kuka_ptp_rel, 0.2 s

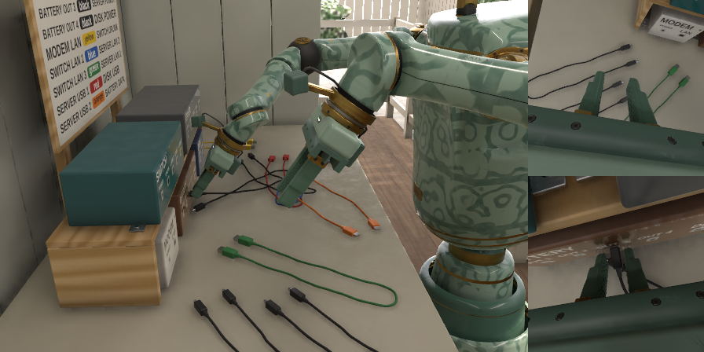R joints 100 5 -107 72 -143 73 -120, 658 4 868, 57 2 -82, 0 -100 -2, 23. L joints 22 96 1 127 104 -81 64, 476 404 1042, 57 1 -82, 1 -100 -1, 30. Torso joints 258. Base. Camera 508 1022 1324, 0 -92 -39, -100 1 -2

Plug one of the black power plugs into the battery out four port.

R: PTP_REL {A1 0.29, A2 0.28, A3 -0.03, A4 0.67, A5 -0.04, A6 0.26, A7 0.19}
L: PTP_REL {A1 0.13, A2 -0.02, A3 -0.09, A4 0.03, A5 0.01, A6 -0.05, A7 0.03}
